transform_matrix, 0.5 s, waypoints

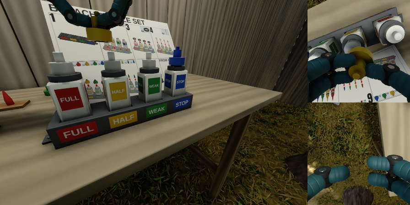R 359 -259 254, 0 1 -100, 94 34 1, 20, tips 0 -19 129, 12 18 131, -12 18 131. L 409 93 183, 1 -5 -100, -9 99 -5, 10, tips 0 15 129, 12 -12 131, -12 -13 131. Base. Head 0 25. Camera 189 0 147, 91 0 -42, 0 -100 0
right matrix: -0.342 0.940 0.004 0.359 0.940 0.342 0.008 -0.259 0.006 0.007 -1.000 0.254; gripper: 0.020; thumb: 0.000 -0.019 0.129; index: 0.012 0.018 0.131; middle: -0.012 0.018 0.131
left matrix: -0.996 -0.087 0.007 0.409 -0.087 0.995 -0.054 0.093 -0.002 -0.054 -0.999 0.183; gripper: 0.010; thumb: 0.000 0.015 0.129; index: 0.012 -0.012 0.131; middle: -0.012 -0.013 0.131
base: 0.000 0.000 0.000
head: -0.001 0.428

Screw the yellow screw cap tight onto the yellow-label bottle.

right matrix: -0.341 0.940 0.005 0.358 0.940 0.341 0.009 -0.260 0.007 0.008 -1.000 0.254; thumb: 0.000 -0.019 0.130
left matrix: -0.962 -0.273 0.023 0.411 -0.274 0.960 -0.057 0.080 -0.007 -0.061 -0.998 0.175; gripper: 0.000; thumb: 0.000 0.003 0.123; index: 0.012 -0.001 0.125; middle: -0.012 -0.002 0.124
